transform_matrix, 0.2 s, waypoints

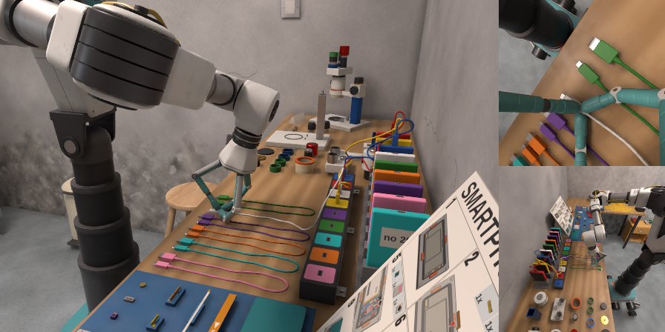R 345 -41 -18, -34 -2 -94, 94 5 -34, 5, tips 0 -9 164, 6 3 166, -10 4 166. Base. Camera 611 -766 409, -23 90 -36, 97 25 -1
matrix: -0.051 0.941 -0.335 0.345 0.999 0.048 -0.017 -0.041 0.000 -0.336 -0.942 -0.018; gripper: 0.005; thumb: 0.000 -0.009 0.164; index: 0.006 0.003 0.166; middle: -0.010 0.004 0.166
base: 0.000 0.000 0.000

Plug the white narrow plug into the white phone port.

matrix: -0.051 0.939 -0.341 0.344 0.999 0.048 -0.019 -0.042 -0.001 -0.341 -0.940 -0.016; gripper: 0.000; thumb: 0.000 -0.007 0.165; index: 0.002 0.001 0.164; middle: -0.004 0.003 0.164
